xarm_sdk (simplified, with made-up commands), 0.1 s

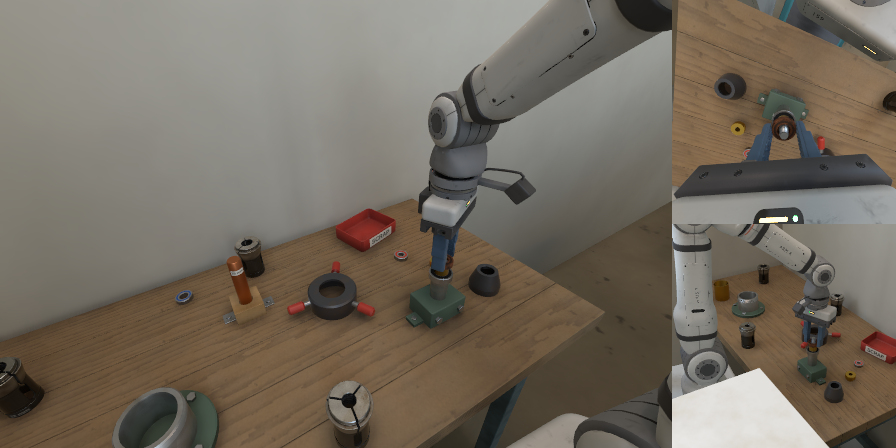R 388 -28 130, -1 1 -100, -52 86 1, 34. Base. Camera 67 271 468, 79 -28 -54, -38 -92 -7
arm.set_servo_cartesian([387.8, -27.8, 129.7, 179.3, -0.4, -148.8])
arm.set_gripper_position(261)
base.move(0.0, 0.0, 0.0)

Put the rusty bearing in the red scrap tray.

arm.set_servo_cartesian([387.8, -27.8, 138.5, 179.3, -0.4, -158.3])
arm.set_gripper_position(3)
